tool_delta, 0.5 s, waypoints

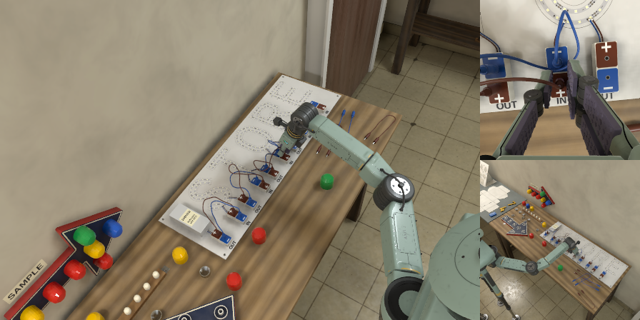R 59 1238 1025, -27 94 22, 63 0 78, 17. Base. Camera 2102, -7 78 62, 100 8 0

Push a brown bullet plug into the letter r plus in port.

R492501458500499500505 B500500500
